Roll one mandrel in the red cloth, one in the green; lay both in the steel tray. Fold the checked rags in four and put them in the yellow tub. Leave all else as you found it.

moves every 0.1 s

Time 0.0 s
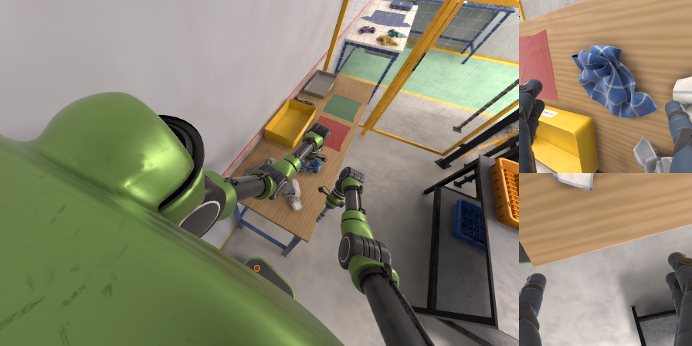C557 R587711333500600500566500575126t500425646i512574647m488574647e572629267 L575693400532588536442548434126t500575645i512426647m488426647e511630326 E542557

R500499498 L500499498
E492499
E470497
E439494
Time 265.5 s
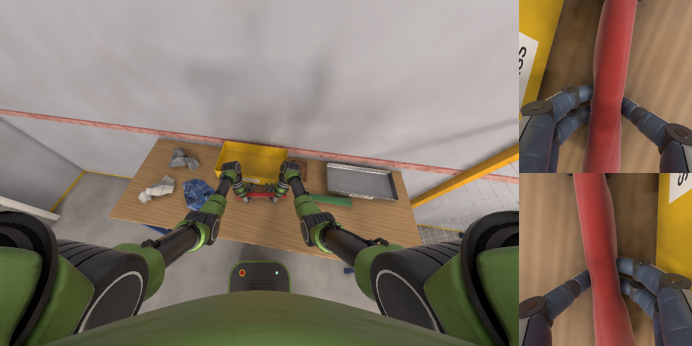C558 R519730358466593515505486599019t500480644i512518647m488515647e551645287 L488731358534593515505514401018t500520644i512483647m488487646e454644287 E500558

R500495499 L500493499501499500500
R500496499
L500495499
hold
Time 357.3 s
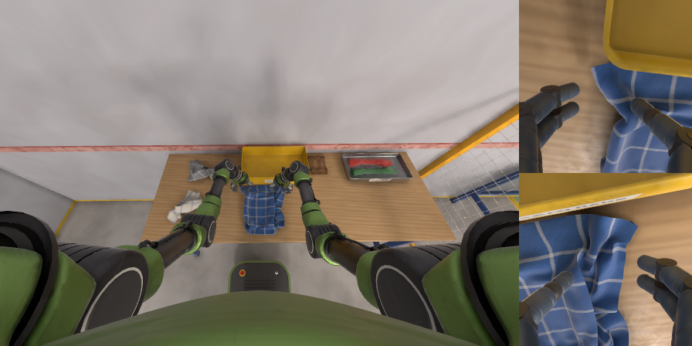C558 R532726361501600500600499492074t500454645i512545647m488545647e555649278 L476730368498600501600502504055t500536645i512464647m488464647e451646286 E500558

R499476442499507500500t500499500i500501500m500501500 L501481481500498500500t500501500
R499482444499507500500t500497500i500503500m500503500 L502482476
R499489450499507500500t500501500i500499500m500499500 L503484472500498500500
R498495460 L504486469
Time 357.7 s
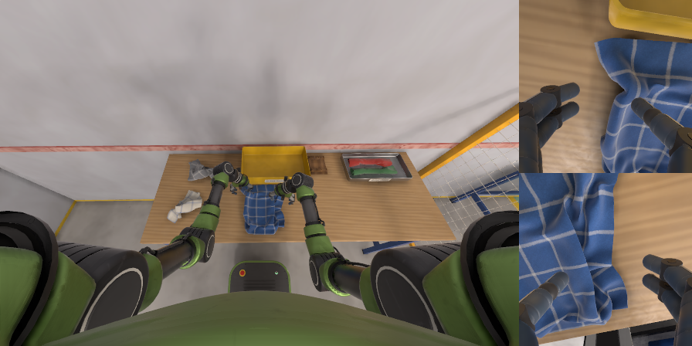C558 R532720343501600500599499484079t500451645i512547647m488548647e557654257 L477724360498600501600501506056t500537645i512464647m488464647e450650276 E500558

R498498467500504500500t500503500i500498500m500498500 L504487467499498500500
R498499472t500505500i500497500m500497500 L504489466
R499500474500502500500t500502500i500499500m500499500 L504491466
R499500476500502500500t500504500i500495500m500495500 L504494466500499500500
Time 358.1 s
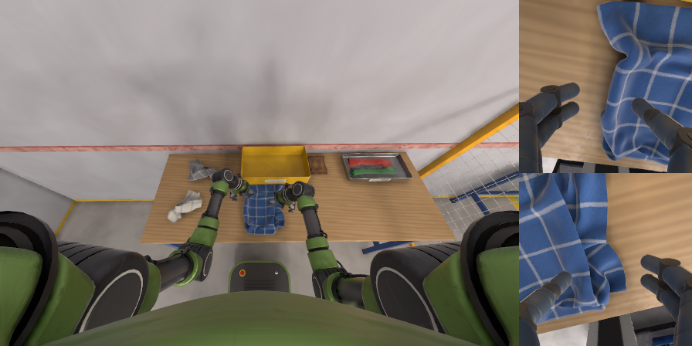C558 R532720334501600500598499481074t500455645i512545647m488546647e557655246 L478721348498600500600502508056t500537645i512464647m488464647e450653263 E500558

R499500477500502500500t500506500 L504496467500498500500t500499500i500501500m500502500
R499500478500502500500t500502500i500499500m500499500 L505497468500497500500t500496500i500503500m500503500
R499501480499502500500t500505500i500495500m500495500 L505499469500497500500t500498500i500502500m500502500
R499501482500502500500t500504500i500495500 L505500470500497500500t500495499i500504499m500504499
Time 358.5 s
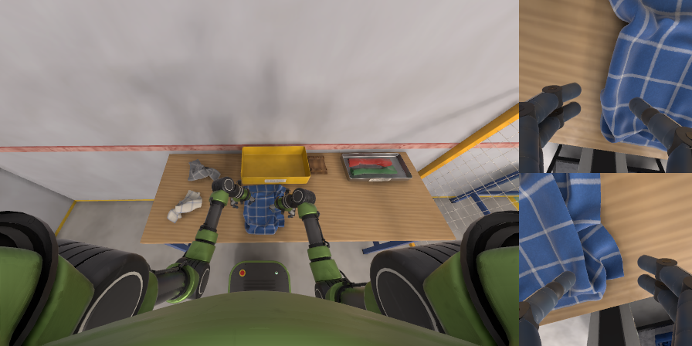C558 R531720327501600500598498479065t500460645i512541647m488541647e558655239 L480720338498600500599502511051t500534645i512466647m488466647e448655252 E500558

R499501484500502500500t500505500m500495500 L506500470500497500500t500498500i500502500m500502500
R499501485500502500500t500505500i500495500m500495500 L506500470500497500500t500497500i500503500m500503500
R499501488500502500500t500505500i500495500m500495500 L507501470500497500500t500499500i500501500
R499501490t500505500i500495500m500495500 L507502471500497500500t500497500i500502500m500503500
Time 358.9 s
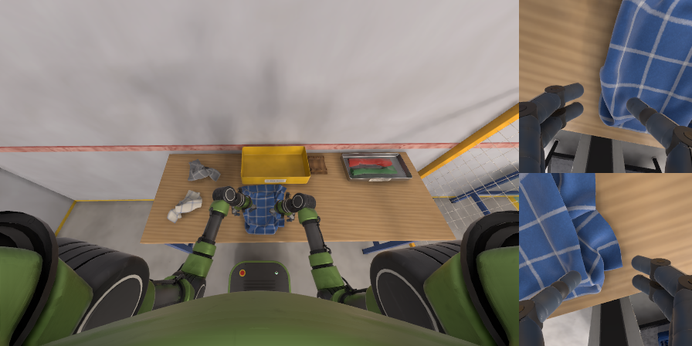C558 R531721322501600500597498476053t500465645i512535647m488536647e559654234 L482720328498600500599502515046t500532645i512469646m488469647e446655243 E500558

R499501493500502500500t500504500i500495500m500495500 L506502473500497500500t500499500m500501500
R500501496t500501500i500499500m500499500 L505502477
Rt500509499i500493499m500493499 L504502482500498500500t500501500
R500501498t500501500i500498500m500498500 L503501489
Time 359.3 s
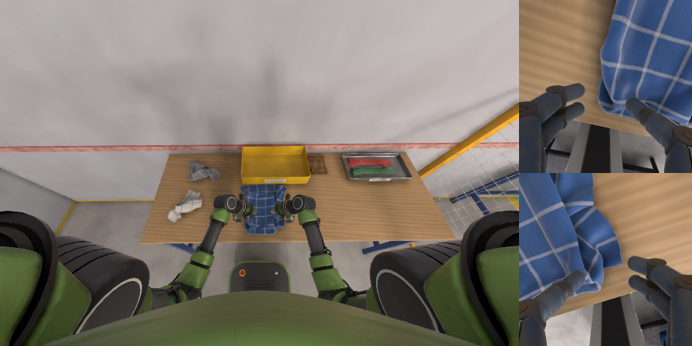C558 R531721321501600499597498475042t500471645i512530646m488531647e560654233 L484721321498600500598502517044t500531645i512470646m488470647e444654236 E500558

Rt500508499i500493499m500493499
Rt500497500i500501500m500500501
Ri500501500m500501500
Rm500502500
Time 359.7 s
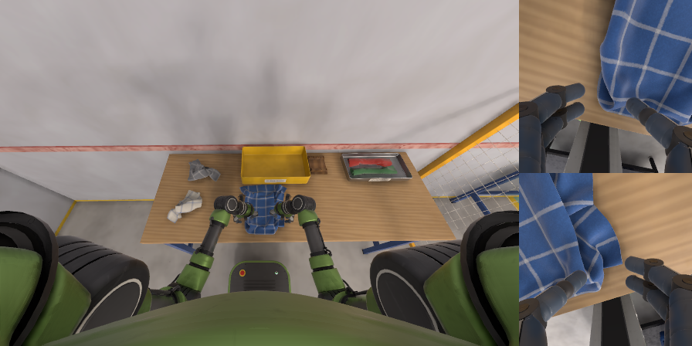C558 R531721321501600499597498475042t500470645i512529646m488530647e560654232 L484721320498600500598502518044t500531645i512470646m488470647e444654235 E500558

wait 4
R499499499
hold
hold
hold
R502500499t500498500i500501500m500501500 L497500498t500501500i500499500m500499500
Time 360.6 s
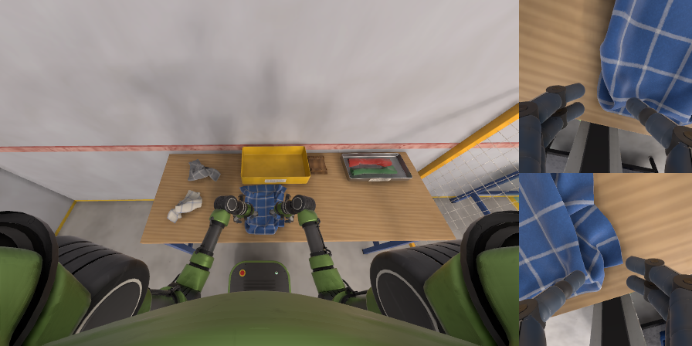C558 R531721321501600499597498475043t500469645i512530646m488530647e560654232 L484721320498600500598502518044t500531645i512470646m488470647e444654235 E500558

R505500499500499500500t500496500i500504500m500503500 L495500498500501500500t500503500i500497500m500497500
R509500498500497500500 L491500498500502500500
R512500498500496499500t500496500i500505500m500504500 L489500499500503500500t500504500i500496500m500496500
R514500498500495499500t500496500i500504500m500504500 L487500499500504500500t500504500i500496500m500496500
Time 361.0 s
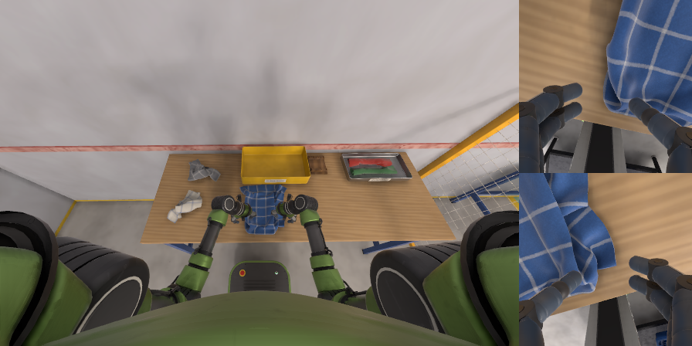C558 R534721321502600499598498478051t500465645i512534646m488533646e559654232 L481721320498600500599502515051t500535645i512467646m488467647e444654234 E500558

R515500498500495499500t500496500i500504500m500505500 L486500498500504501500t500504500i500496500m500496500
R515501498500495500500t500496500i500504500m500505500 L486501498500504501500t500505500i500495500m500495500
R515501498500494499500t500496500i500504500m500504500 L486501498500504501500
R514502498500494499500t500495500i500505500m500505500 L487502499500504501500t500505500i500495500m500495500
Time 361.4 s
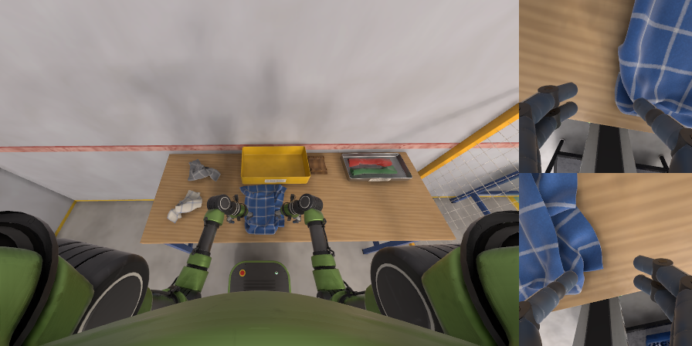C558 R539722321503600500599497485061t500460645i512538646m488538646e558654232 L476722319497600500599503510061t500540645i512462646m488462647e445654233 E500558

R514502499500494499500 L488502499500505501500i500496500m500496500
R512502499500494499500t500495500i500505500m500506500 L489503499500505501500t500505500i500494500m500494500
R512503499500494499500m500504500 L490503499500504501500i500496500m500496500
R510503499500495499500t500495500i500506500m500506500 L491503499500504501500t500506500i500494500m500494500
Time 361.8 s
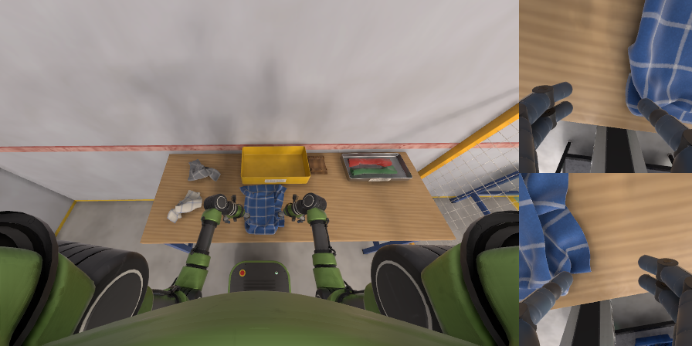C558 R543723320503600500600497492071t500455645i512543646m488544647e557654234 L472723319496600500600504505071t500545645i512456646m488456647e445654234 E500558

R510504498500495499500i500504500m500503500 L492503499500504500500t500504500i500497500m500497500
R509504499500495499500t500494500i500506500m500506500 L492504499500504500500t500506500i500494500m500494500
R508504498500494500500t500497500i500503500m500503500 L493505499500504501500t500503500i500496500m500496500
R507505499500494500500t500494500i500506500m500506500 L495505499500505501500t500506500i500494500m500494500
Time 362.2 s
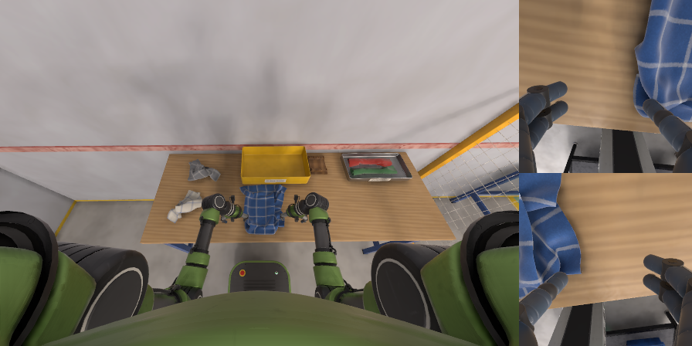C558 R547724320504600500600496498081t500450645i512549646m488549647e557654235 L470724319496600500600504500082t500550645i512451647m488451647e446654234 E500558

R506506498500494499500t500497500i500503500m500503500 L496505499500505501500t500503500
R505506499500494499500t500494500i500506500m500506500 L496506499500504501500t500506500i500494500m500494500
R504506499500494499500t500497500i500503500m500503500 L497506499500504501500t500503500i500496500m500496500
R502506499500495499500t500494500i500506500m500506500 L498507498500504500500t500506500i500494500m500495500
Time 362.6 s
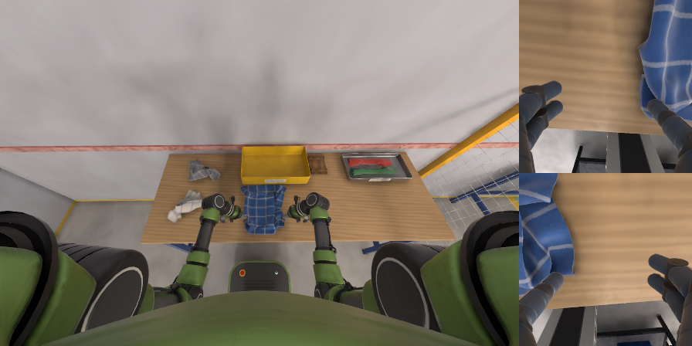C558 R548727320505600500600495505092t500445645i512554647m488554647e557654236 L469727319495600500600505495093t500555645i512445647m488445647e446654235 E500558

R501508499500495499500 L499508498500504500500i500496500m500496500
R501512499 L500512499
R501517499 L500517500
R500521499 L501521501
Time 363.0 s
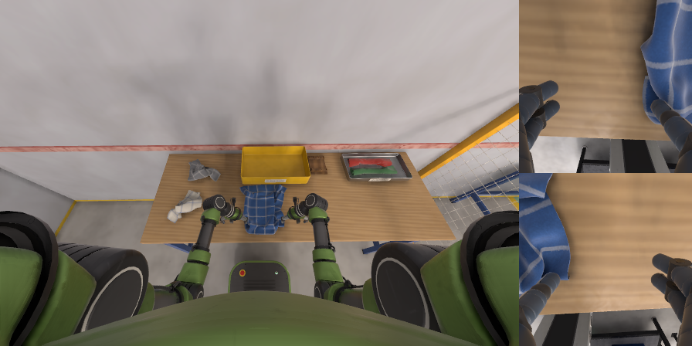C558 R549732320505600500599495509099t500441645i512557647m488557647e557655238 L469731319495600500600505492100t500559645i512442647m488442647e446654237 E500558

R500523499 L502523501
R500520498 L502520500
R500515499 L502516500
R500509499
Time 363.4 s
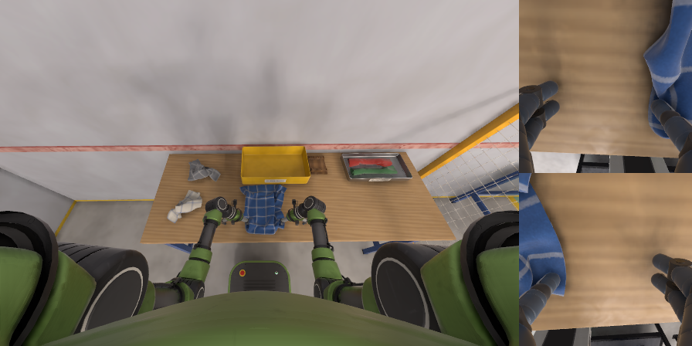C558 R549738320505600500599495509099t500441645i512557647m488558647e557655239 L469738320495600500600505492100t500559645i512442647m488442647e446655239 E500558

hold
L500502499
Rt500500501
hold
hold
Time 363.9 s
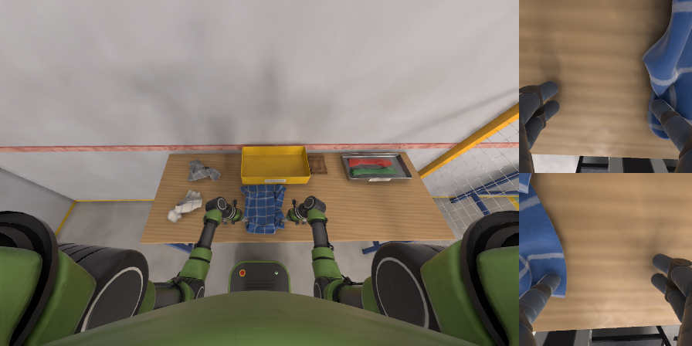C558 R548738321504600501599496509099t500441646i512557647m488558647e557655240 L469738320496600501600504492100t500559645i512442647m488442647e447655240 E500558

R502502497 L498501497
R504502495t500499500 L495501496
R507502492 L492501493
R510502489 L489501491t500499501
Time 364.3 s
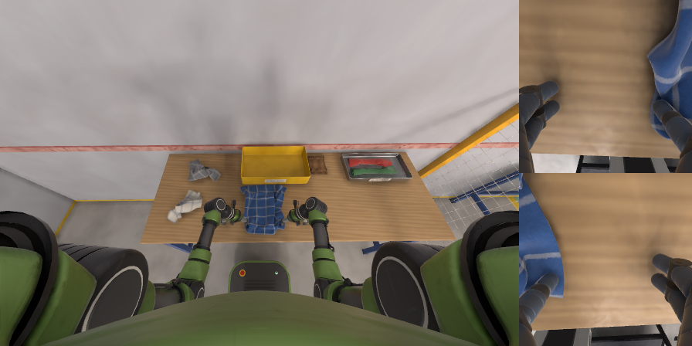C558 R550738319504600501600496509102t500439645i512557647m488558647e557655239 L468738319496600501600504492102t500561645i512442647m488442647e447655239 E500558

R512501486 L487501488
R514501484t500503501 L486501486
R514501483 L487501484t500497501
R514501483t500504501 L488501484t500496501
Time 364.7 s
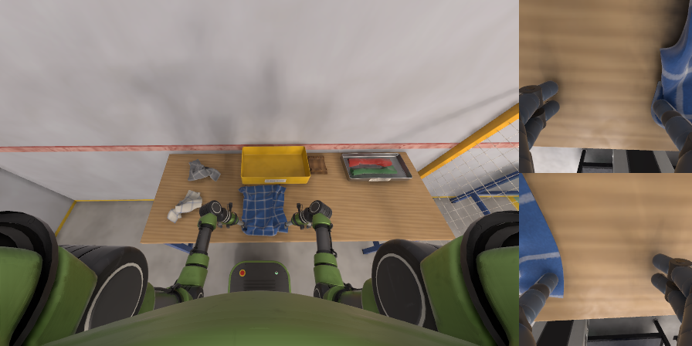C558 R554738315504600501600496509102t500439645i512557647m488558647e556654236 L464738316496600501600504492102t500561645i512442647m488442647e447654235 E500558

R513502483 L489501483
R512502482t500504501 L490501482
R512502482 L491501481t500496501
R511502482 L492501481t500496500
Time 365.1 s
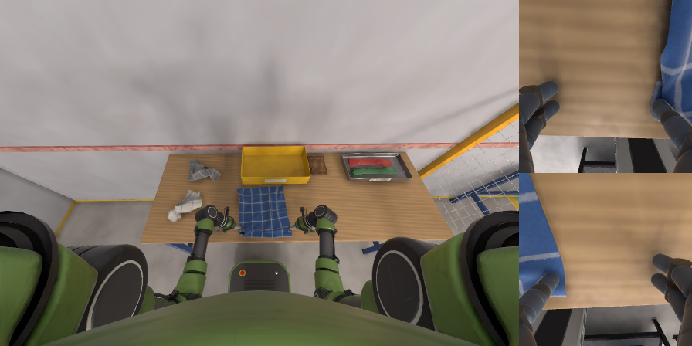C558 R558738309504600501600496509100t500440646i512557647m488558647e554654232 L460738310496600501600504492100t500559646i512442647m488442647e448654230 E500558

R511502482t500504501 L493501481
R509502483 L495501482
R508502486 L496501485
R506502489t500504500 L497501488
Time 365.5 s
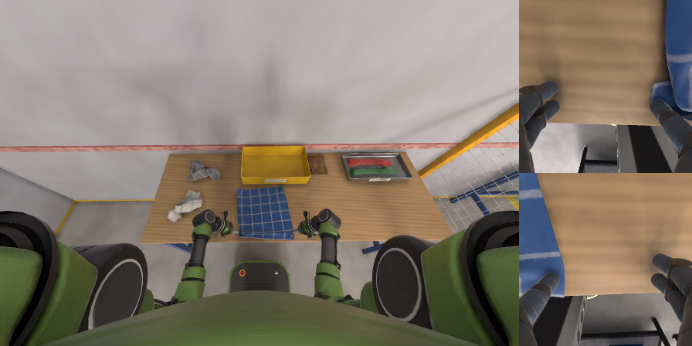C558 R561738305504600501600496509100t500441646i512557647m488558647e552653229 L459738305496600501600504492098t500557645i512442647m488442647e449653225 E500558

R504502493 L498501492t500500501
hold
hold
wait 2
R500493498 L499501492t500500499
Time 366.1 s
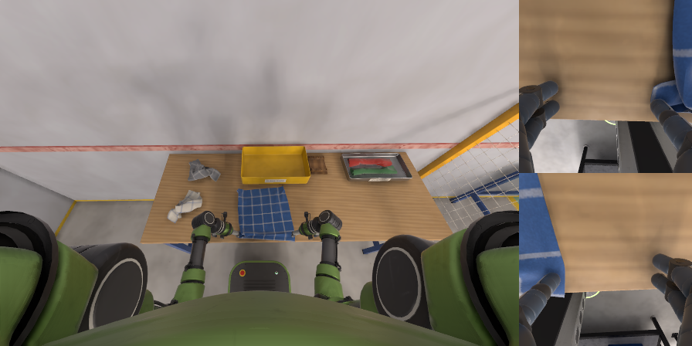C558 R562738304504600501600496509099t500441645i512557647m488558647e552653228 L458738303496600501600504492099t500558646i512442647m488442647e449652224 E500558

R500485498t500504501i500499500m500499500 L498498488
R500479498t500502501 L498486489t500497500i500503500m500503500
R499477499t500502500i500497500m500497500 L500474496
R495479499t500504500 L503469505t500494500i500504500m500503500
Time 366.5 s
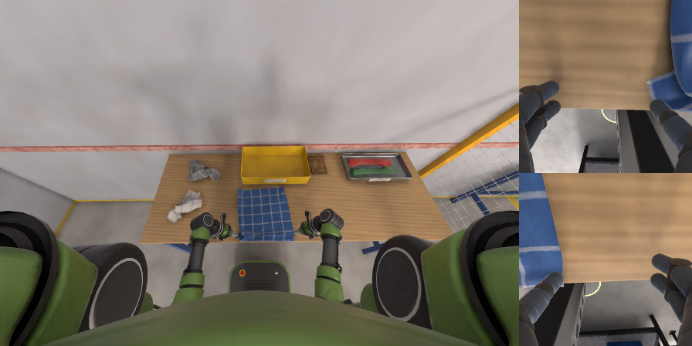C558 R562733303505600501599495509095t500445646i512556647m488557647e551652226 L458734301495600501600505492096t500557646i512444647m488444647e449651220 E500558

R491482500500500501500t500502500i500497500m500497500 L507472513500499500500t500497500i500503500m500502500
R486486501t500504500i500496500m500496500 L512477522500498500500t500495500i500505500m500504500
R482488501t500513500i500489501m500489501 L516481529t500486500i500512500m500512500
R478490502t500503500i500495500m500495500 L521484534500498499500t500497500i500504500m500504500
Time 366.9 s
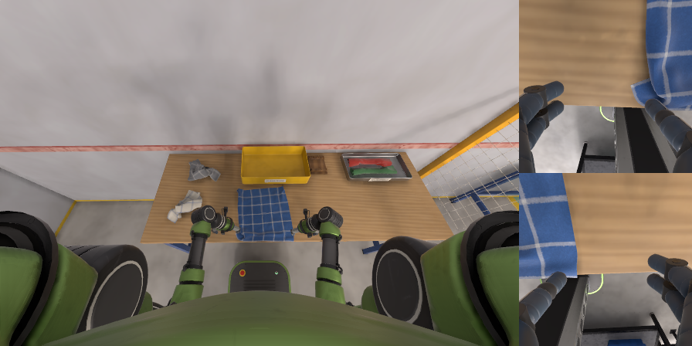C558 R558727304505600501599495509083t500451646i512551647m488551647e552652224 L461726307495600501600505493083t500550646i512450647m488449647e447652223 E500558

R475491501t500508499i500492500m500492500 L524486538500498499500t500493500i500506500m500505500
R472493502500500501500t500498499i500499499m500499499 L526489540500498499500t500502500i500499500m500501500
R471494501t500501500i500497500m500497500 L527492541500498499500t500499500i500503500m500504500
R470496501m500498500 L526495539500498499500t500498500m500502500
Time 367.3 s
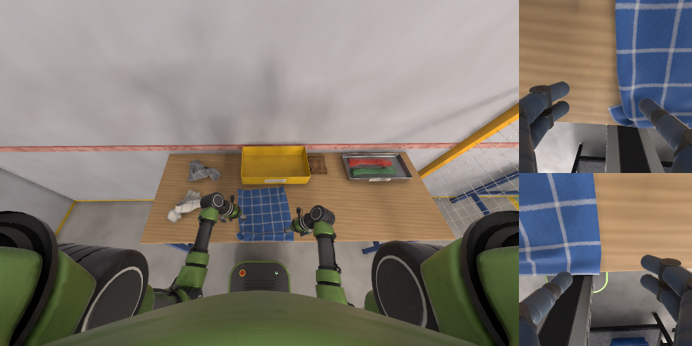C558 R548724304504600500599496509074t500455645i512545646m488546647e555652222 L470722321496600500600504496075t500546646i512454647m488453647e446654236 E500558

R470497501t500503500i500496500m500496500 L526497538t500491499i500507500m500505500
R470498502t500504500i500497500m500498500 L526498536500499499500t500499500i500501500m500501500
R471499502t500512499i500491500m500492500 L526499536500499499500t500490499i500508499m500509499
R470499501t500501500i500499500m500499500 L526499536t500499500i500503500m500503500
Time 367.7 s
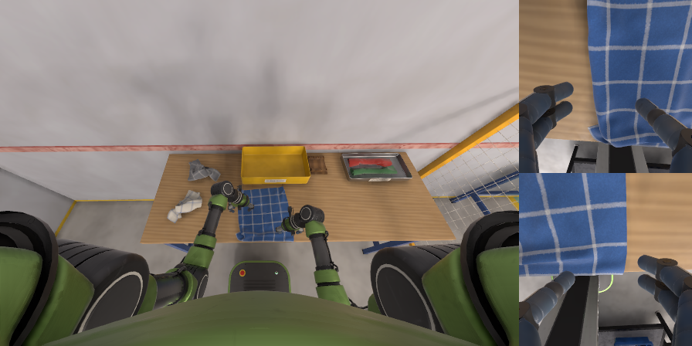C558 R538724305505600500599496509065t500459645i512541647m488542647e559652222 L479721334496600500600504497066t500541645i512458647m488457647e448655250 E500558

R469499501500500502500t500510499i500491499m500491499 L527500537501499499500t500494500i500504500m500504500
R468499502t500501500i500497500m500497500 L528500537501499499500t500485497i500512499m500511499
R467500502t500507500i500495500m500495500 L529501538t500497500i500505500m500505500
R466500501t500515497i500489499m500489499 L530501538500499500500t500500501i500501500m500501500
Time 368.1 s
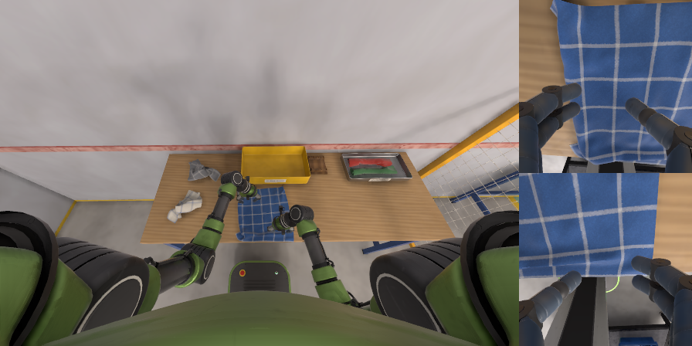C558 R527724306503600500600497509053t500465645i512535646m488536646e563652225 L489722347497600500600503498045t500529644i512468646m488467646e452653265 E500558

R465500501t500501500i500499500m500499500 L530502539501499500500t500503502i500501501m500502501
R465499502t500506499i500494499m500494499 L529502537501498499500m500503500
R468499502t500495502i500500501m500500501 L527503533t500498500i500504500m500504500
R473499501 L522503527t500496499i500502499
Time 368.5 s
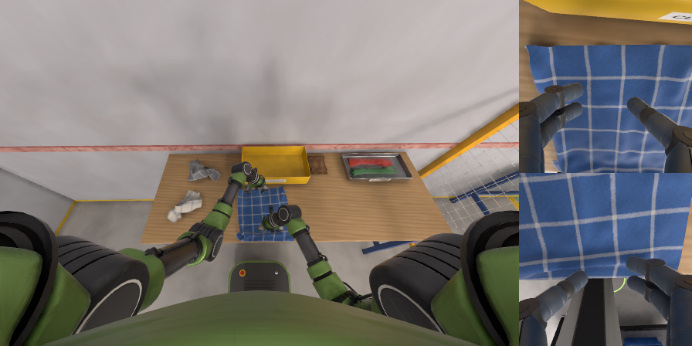C558 R515724307503600500600497509040t500472645i512529646m488530646e564653230 L499723360497600500600503500047t500532646i512469647m488468647e458648279 E500558

R480500500 L517502520t500492498i500505499m500505499
R488500499 L510501511t500500499i500501500m500501500
Lt500502500
R498499499 L501499500t500504501
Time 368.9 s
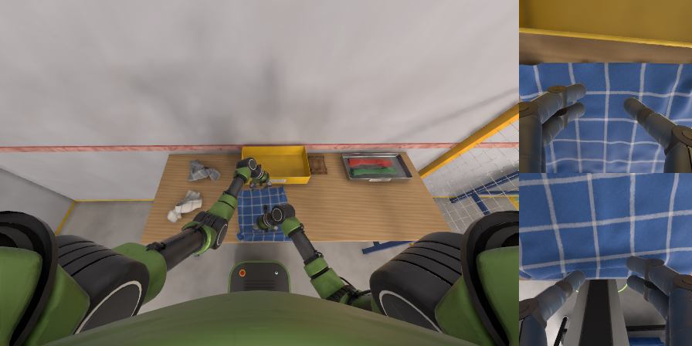C558 R510724307503600500600497509044t500469646i512530647m488531647e564654232 L503724365497600500600503500041t500529645i512471646m488471646e461645286 E500558

hold
Li500499500
hold
hold
R499503497 L499503500500499500500
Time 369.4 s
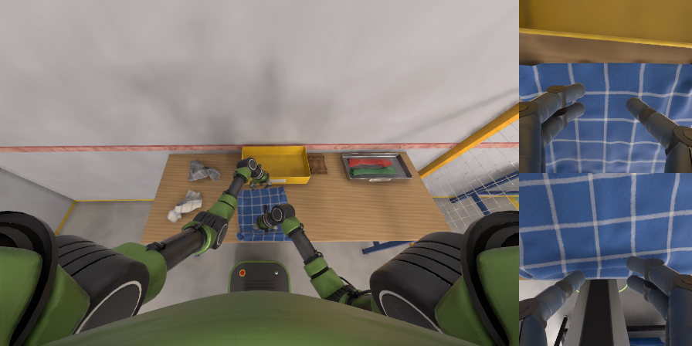C558 R510724307503600500600497509044t500469646i512530647m488531647e564654232 L503724366498600500600502500044t500531645i512470646m488470647e461645286 E500558

R497507494m500499500 L498507500500498500500t500499500m500501500
R495512491 L498513500500496500500
R494517490t500501500i500499500 L497517500500495500500
R495521491m500499500 L497521500500495500500i500501500
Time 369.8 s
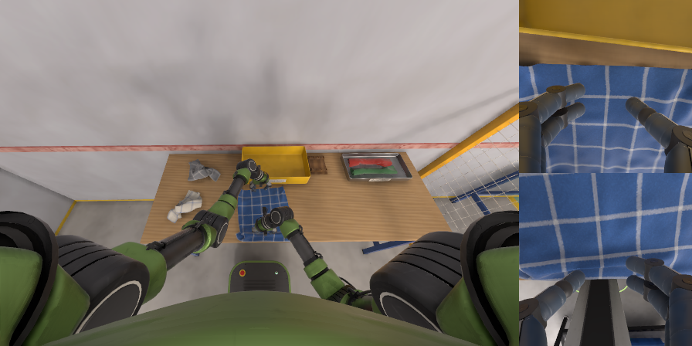C558 R508727305503600500600497509044t500469646i512530647m488530647e565654232 L503728366497600500600503504043t500530645i512470646m488471647e461644287 E500558

R496524492 L497523500500495500500
R497524495 L499523500500496500500
R499522497 L500522499
R500518499 L500518498
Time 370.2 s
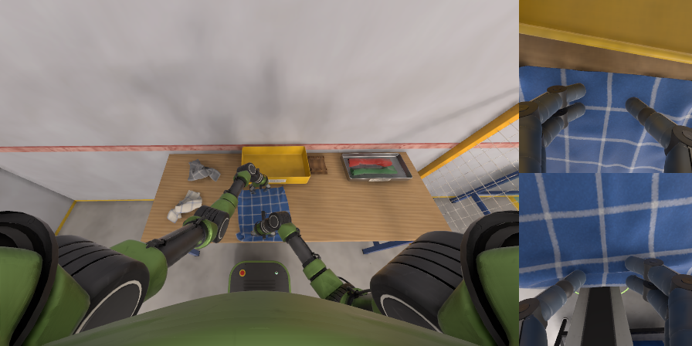C558 R507736303503600500600497509042t500470646i512529647m488529647e565654233 L502736366497600499600503509043t500530645i512471646m488471647e462642291 E500558

R500514499 L499513499
R500509499 L499507499501500500500
hold
Rt500499500 L499503498
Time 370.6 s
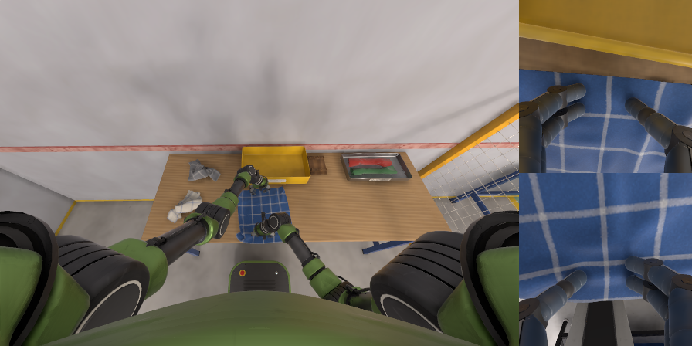C558 R507739304502600500600498509041t500471645i512529647m488529647e564654235 L502739367498600500600502509042t500530645i512471646m488471647e462641294 E500558

hold
hold
Rt500502500i500497499m500497499 Lt500498500i500502500m500503500
Rt500507499i500493499m500493499 Lt500490498i500508498m500508498
Rt500513497i500490498m500489498 Lt500483496i500513497m500513497
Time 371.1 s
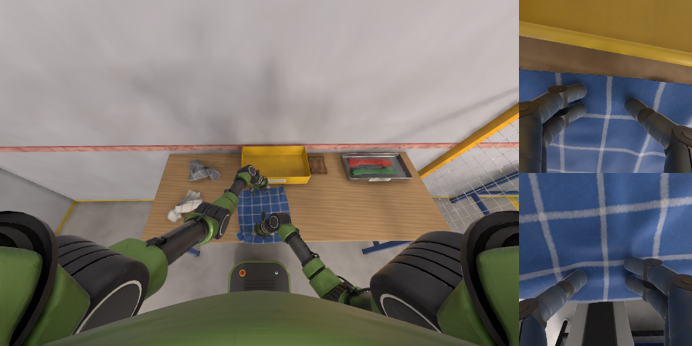C558 R507739304502600500600498509038t500472645i512527646m488527646e564654235 L502739367498600500600502509038t500528644i512473646m488473646e463641294 E500558

Rt500514497i500490498m500490498 Lt500483495i500513497m500513497
R500502498t500508499 Lt500491498i500508499m500508499
Rt500502501i500497500m500497500 L500500499t500499501i500503501
Rt500498502i500499501m500499501 Lt500503503i500500502m500500502
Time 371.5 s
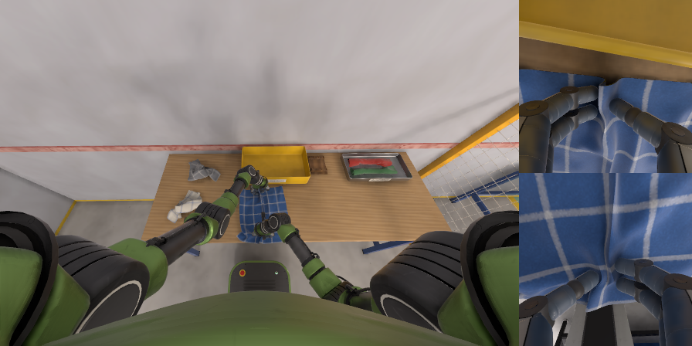C558 R507739303503600500600497509016t500484642i512518644m488518644e564654234 L502739366497600500600503509011t500513641i512485644m488485644e463641293 E500558

Ri500500501m500500501 Lt500504503i500499502
Rt500496502i500501501m500501501 Lt500504502i500498501m500498501
Rt500494502i500504501m500503501 L500501499t500507502i500495501m500495501
Rt500491502i500506501m500506501 Lt500510502i500492501m500492501
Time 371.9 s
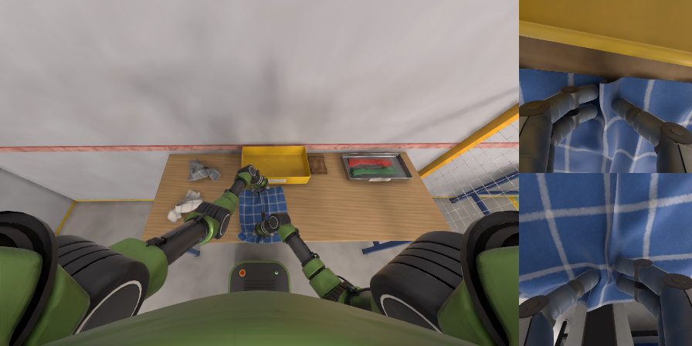C558 R507739303502600500600498509018t500483643i512518645m488518645e564654235 L502739367497600500600503509015t500515643i512484645m488483645e463640294 E500558

Rt500490502i500507501m500507501 Lt500511502i500491501m500491501
Rt500490502i500506501m500507501 Lt500511502i500492501m500492501
Rt500491502i500505501m500505501 Lt500510502i500494501m500494501
Rt500491502i500504501m500504501 Lt500509502i500496501m500496501
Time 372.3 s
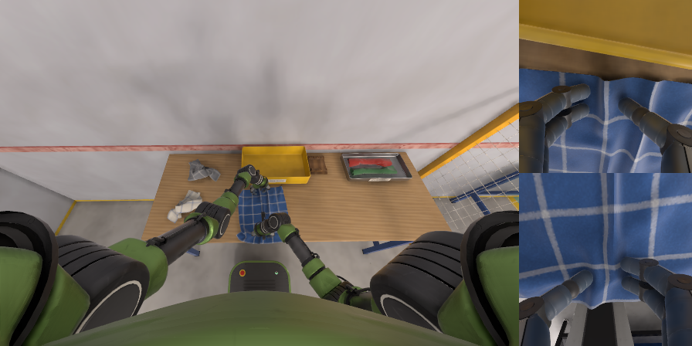C558 R507739303502600500600498509029t500478644i512524646m488524646e564654235 L502739367498600500600502509030t500522644i512476646m488475646e463640294 E500558

Rt500492502 Lt500509502i500497501m500497501
Rt500500501i500498500m500498500 Lt500500501i500501500m500502500
Rt500508498i500492498m500493498 Lt500490498i500509498m500509498
Rt500515495i500487496m500487496 L500503498t500480493i500516495m500516495
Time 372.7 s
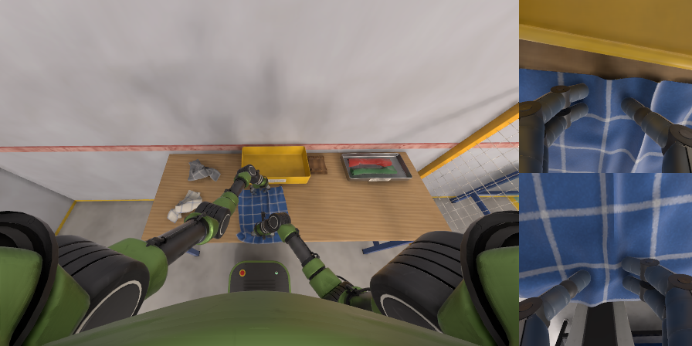C558 R507739304502600500600498509031t500476645i512524646m488524646e564654235 L503739367498600500600502509031t500524644i512475646m488476646e463640294 E500558

Rt500517494i500486496m500486496 Lt500478491i500518494m500518494
R500502499t500509497i500492498m500492498 Lt500487496i500511497m500512497
Rt500501502i500498501m500498501 Lt500499502i500503501m500503501
Rt500496503i500502502m500501502 Lt500505505i500498503m500498503
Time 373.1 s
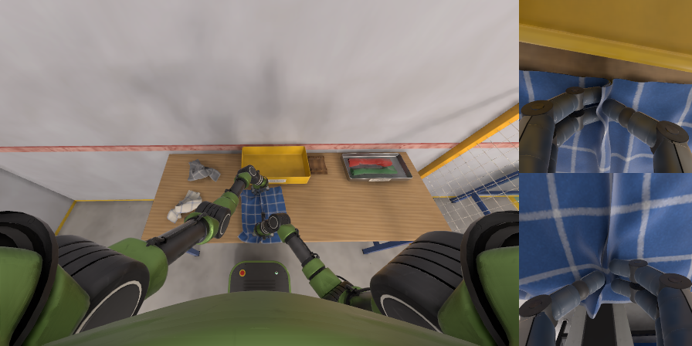C558 R507740303503600500600497509005t500490640i512512643m488513643e564654234 L503740366497600500600503509000t500505639i512490642m488491642e463640293 E500558

Rt500496503m500503502 Lt500506505i500497503
Rt500496502i500503502 Lt500505503i500497502m500497502
Rt500494503i500505502m500505502 Lt500507503i500494502m500494502
R500501499t500491503i500507502m500507502 Lt500511503i500491502m500491502
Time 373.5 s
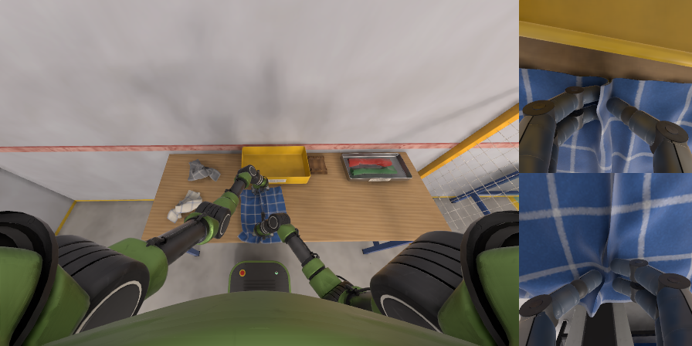C558 R507739303503600500600497509010t500487643i512514645m488514645e564654235 L503739367497600500600503509005t500510643i512488644m488488645e463640294 E500558

Rt500490503i500507502m500507502 Lt500512503i500491502m500491502
Rt500490502i500507501m500506501 Lt500512503i500492502m500492502
Rt500491502m500505501 Lt500511502i500494501m500493501
Rt500491502i500505501m500504501 Lt500511502i500495501
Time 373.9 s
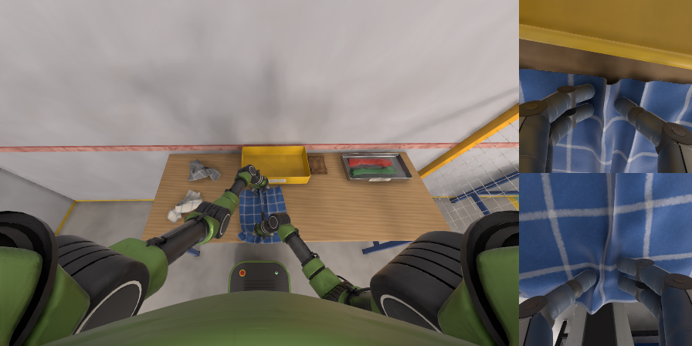C558 R507739304502600500600498509023t500481644i512521646m488521646e564654235 L503739367498600500600502509022t500519644i512479646m488480647e463640294 E500558

Rt500492502m500503501 Lt500510502i500496501m500496501
Rt500500501i500499500m500499500 Lt500500501i500501500m500502500
Rt500508498i500492498m500493498 Lt500491498i500508498m500509498
Rt500516495i500486496m500487496 Lt500482494i500515495m500516495
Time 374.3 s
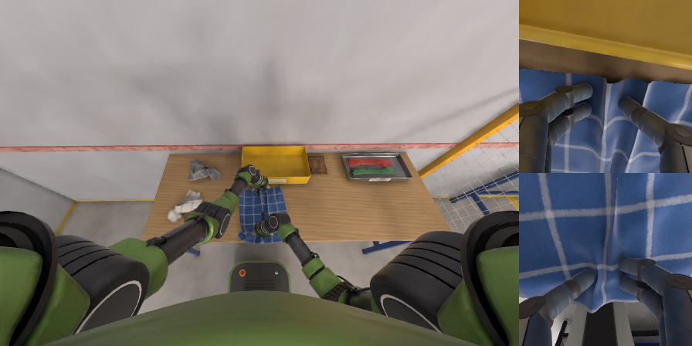C558 R507739304502600500600498509023t500480644i512521646m488520646e564654235 L503739367498600500600502509024t500521645i512479646m488479647e463640294 E500558

Rt500518493i500485495m500485495 Lt500478491i500517494m500518494
Rt500510496i500491497m500491497 Lt500487495i500511497m500511496
R499500499t500502500i500497500m500497500 Lt500498500i500503500m500503500
Rt500499502i500500501m500500501 Lt500502502i500500501m500500501
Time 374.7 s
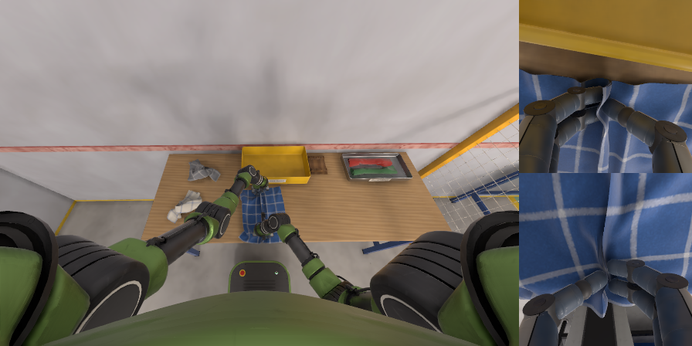C558 R507740303503600500600497509000t500493640i512510643m488510643e564654234 L503740366497600500600503509000t500505639i512491643m488492643e463640293 E500558

Rt500496503i500502502m500502502 Lt500504503i500498502m500498502
Rt500492503i500505502m500505502 L500500499t500509504i500494503m500494503
Rt500492504i500505503m500505503 Lt500510504i500493503m500493503
Rt500492503i500505502m500505502 L500501499t500509504i500493503m500493503
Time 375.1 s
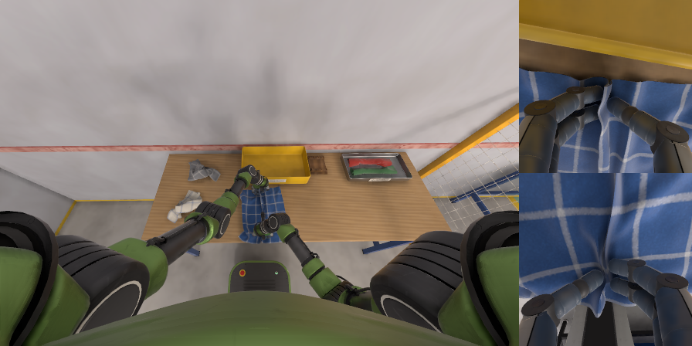C558 R507739303503600500600497509005t500489643i512512644m488512645e564654235 L503739367497600500600503509003t500510642i512490644m488490644e463640294 E500558

R500502499i500504502m500504502 Lm500496502
Rt500502499i500497499m500497499 L500502498t500499500i500501500m500502500
R499503499t500509497i500492498m500492498 Lt500493497i500507498m500507498
Rt500513495i500489496m500489496 L500503498t500489495i500510496m500510496
